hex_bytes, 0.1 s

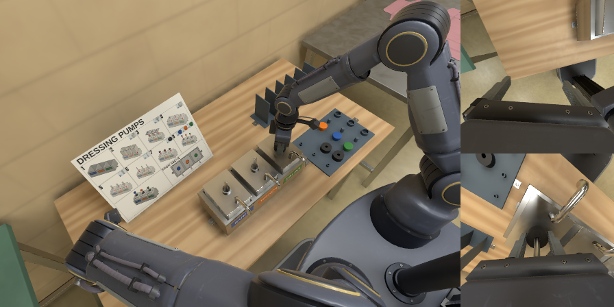R 142 746 523, 0 100 0, -22 0 -98, 43. L -207 603 89, 0 100 0, 94 0 34, 110. Base. Camera 906, -4 83 55, 100 5 0

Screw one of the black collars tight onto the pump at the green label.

8008008007FF80080E791800800800800800800010800800800
